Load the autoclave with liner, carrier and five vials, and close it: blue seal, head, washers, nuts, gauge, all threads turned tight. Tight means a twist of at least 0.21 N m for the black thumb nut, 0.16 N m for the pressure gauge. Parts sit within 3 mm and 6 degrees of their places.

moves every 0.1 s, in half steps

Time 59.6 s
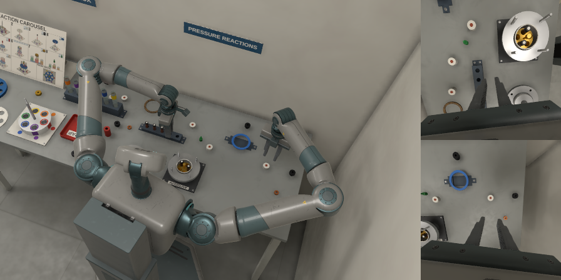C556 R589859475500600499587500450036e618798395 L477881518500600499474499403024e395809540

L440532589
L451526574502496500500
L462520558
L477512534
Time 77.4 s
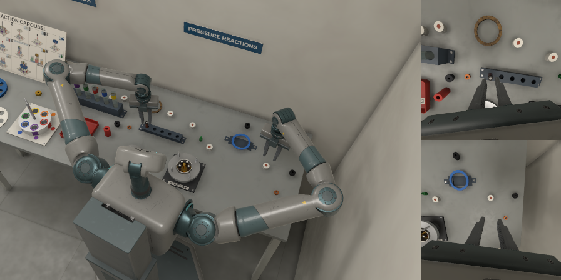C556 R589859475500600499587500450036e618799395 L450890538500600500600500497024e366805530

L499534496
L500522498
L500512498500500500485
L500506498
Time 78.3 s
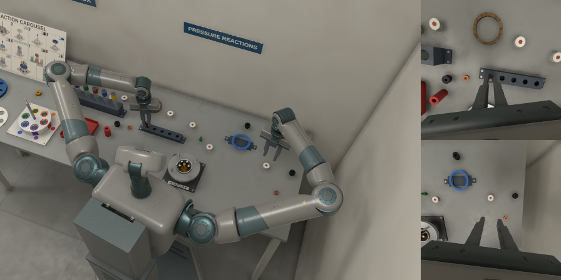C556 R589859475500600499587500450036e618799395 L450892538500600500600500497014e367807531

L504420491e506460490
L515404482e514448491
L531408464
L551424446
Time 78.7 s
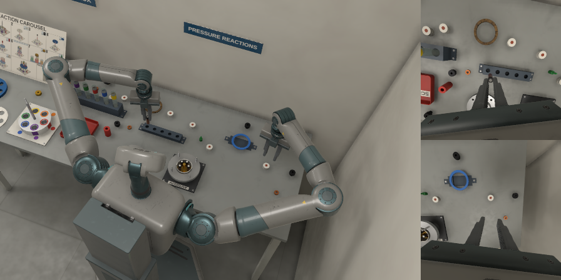C556 R589859475500600499587500450036e618799395 L453878534500600500600500498014e368800529

L570444425
L581458411
L586466399e603446512
L585470393e610444506
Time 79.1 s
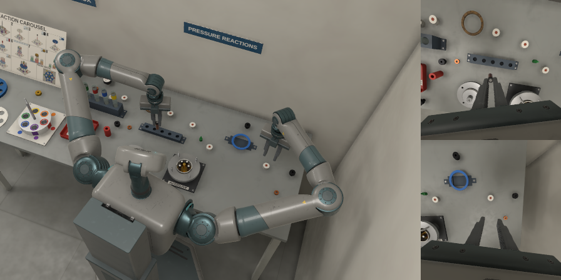C556 R589859475500600499587500450036e618799395 L466870520500600501600500497014e381791531

L582472390e613444502
L580472388e614448495
L577474387e617450491
L575476383e619450482
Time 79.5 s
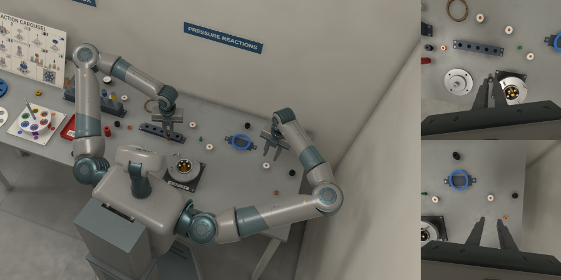C556 R589859475500600499587500450036e618799395 L480866501500600501600500497014e400781530

L572486382
L568500383
L563518386
L555530396
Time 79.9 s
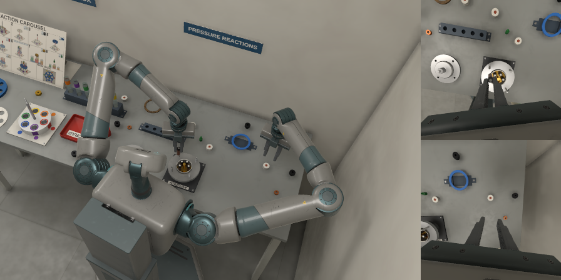C556 R589859475500600499587500450036e618799395 L492866482500600501600500498014e422774526

L542534413
L530530432
L515520458
L506508480
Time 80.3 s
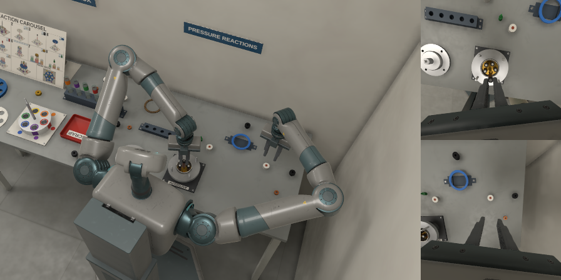C556 R589859475500600499587500450036e618799395 L497871471500600500600500498014e437773522

hold
hold
hold
hold
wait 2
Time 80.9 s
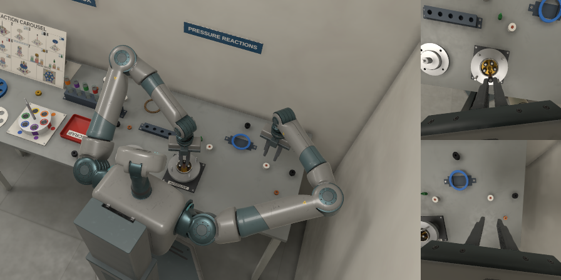C556 R589859475500600499587500450036e618799395 L497871471500600500600500497014e438773522

L496500501
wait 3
L498502500
L498508500
L498524500
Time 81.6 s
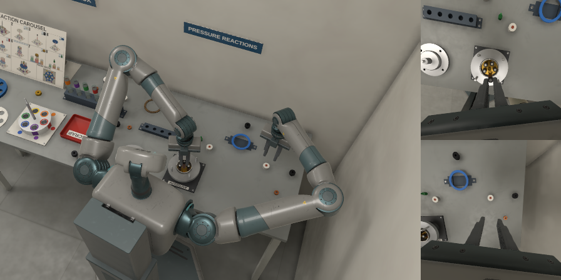C556 R589859475500600499587500450036e618799395 L497872471500600500600500497014e438773523

L496542499e520518506
L496554499
L498556498
L498546498
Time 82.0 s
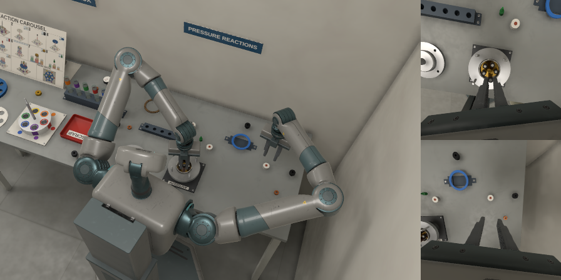C556 R589859475500600499587500450036e618798395 L497881471500600500600500497014e441777524

L498534500
L498526498
L498526498
L498524498
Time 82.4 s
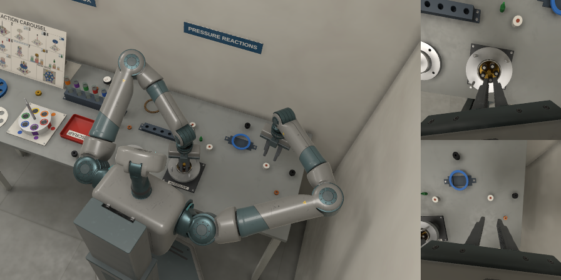C556 R589859475500600499587500450036e618798395 L497886471500600500600500497014e444780525

L498520498
hold
hold
hold
hold
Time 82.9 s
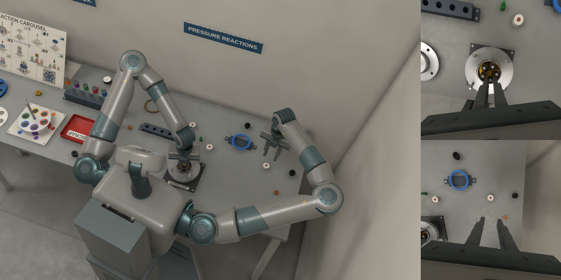C556 R589859475500600499587500450036e618798395 L497888471500600500600500497014e445781525

L498504500500500500510
L498498500500500500506
L498478500
L498450498
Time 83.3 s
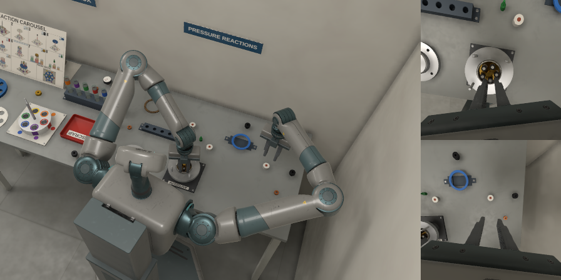C556 R589859475500600499587500450036e618799395 L497887471500600500600500497020e445781525

L498432498
L496432499
L498452498
hold
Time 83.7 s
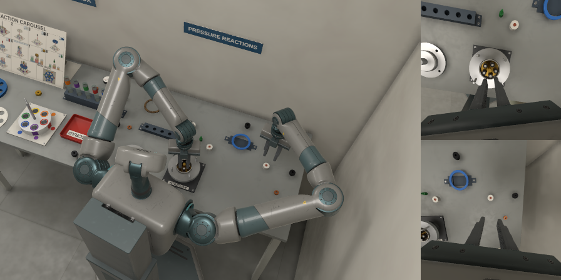C556 R589859475500600499587500450036e618798395 L497878471500600500600500497020e440775523

L498492498
hold
hold
B499500500
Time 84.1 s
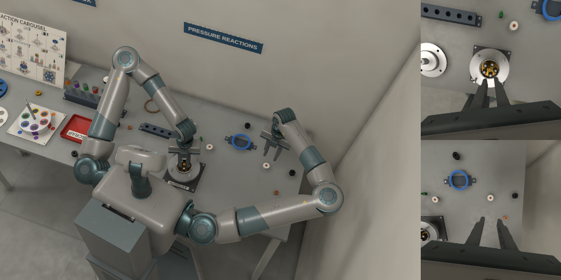C556 R589859475500600499587500450036e618798395 L497876471500600500600500497020e440775523

B490502500
B475504500
B461507500
B454508500
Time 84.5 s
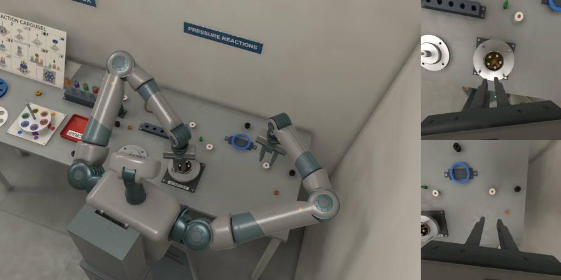C556 R583859466499600499587500450036e613798388 L490876462500600500600500497020e434775516

B456508500
B468506500
B486503500
hold
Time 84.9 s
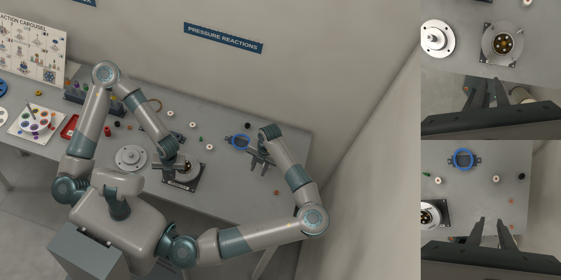C556 R575858456500600500587500450036e604799377 L483876452500600501600500497020e426775505

hold
hold
hold
hold
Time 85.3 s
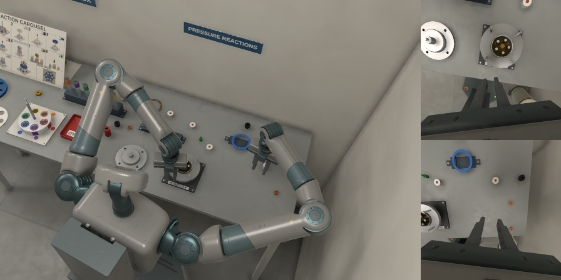C556 R576859457500600499587500450036e605798378 L484876453500600500600500497020e426775506

hold
hold
hold
hold
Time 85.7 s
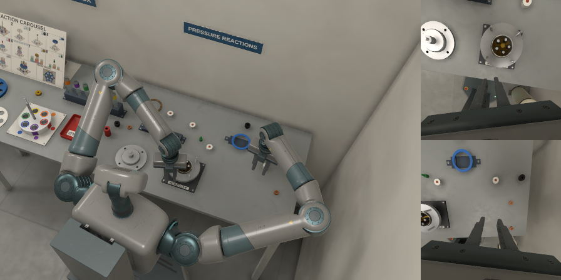C556 R576859457499600499587500450036e605799378 L484876454500600500600500497020e426775505

hold
hold
R495500522500500500517 L488494519500504500516
R492508547500502500535 L477490544500510500500
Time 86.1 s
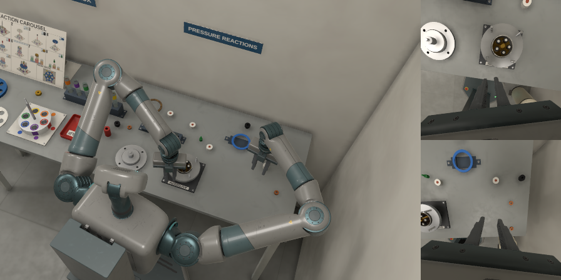C556 R576859458499600499587500450054e605798378 L483876455500600500600500496020e425775506

R486524577 L461482572500518500500
R482540596500504500520 L447478594500522500500
R481556607 L435474604500526500500
R481564611502504500517e470516607 L428474608500528500500
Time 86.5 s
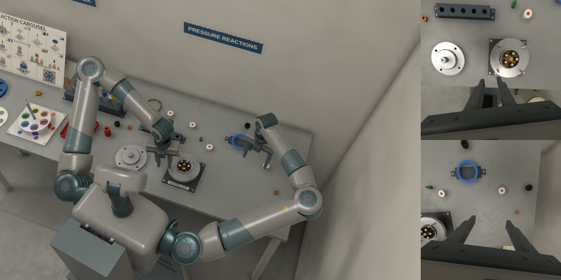C556 R574865472499600499586500449089e602800392 L476873468500600500599500485036e408779512

R481568611502504500500 L423472607500530500500
R484570612502504498500 L418472604502530500500
R482570613502504498500 L414472601502530500500e365530501
R482572613502504500500 L409472598502530502500
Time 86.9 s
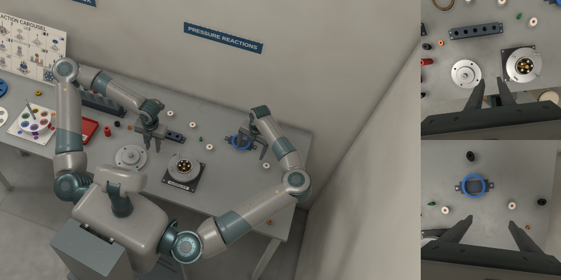C556 R570878493499600498585500447106e596803410 L461868488501600500594499466036e384785515

R482570613502504500500 L404472595500528502500
R484570612502504500500 L401470589500528502500
R485566608502504500500 L396470586502528502500
R485562600502504500500 L393472581502530502500
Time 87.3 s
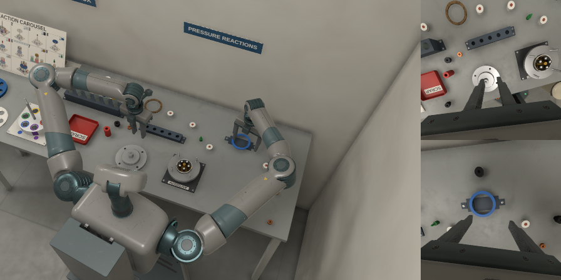C556 R568890512499600498583500445106e587811428 L444863504500600500587499451036e362791512

R488552583 L395472572502528502500e397536468
R491540563 L401474561500526502500e409534467
R496522538503502497500 L416478547500522502500e428526471
R500510516 L434482535500518502500
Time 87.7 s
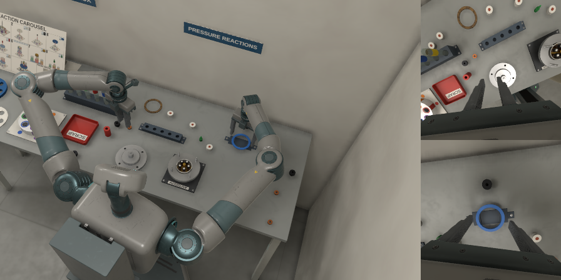C556 R566897523499600498583500444106e578818439 L428860514500600499579499439036e345798506

L461488519
hold
R502498498 L496496501
L500498498502500500500
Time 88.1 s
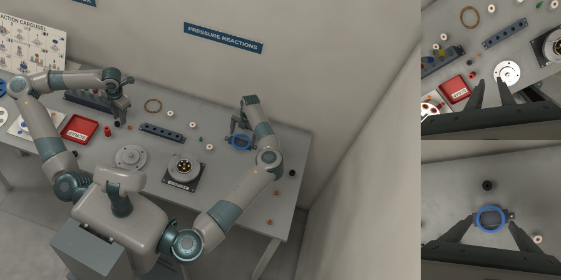C556 R566897523500600499582500443106e578818439 L425859516500600500577500436036e341799504

hold
hold
L502498498
hold
hold
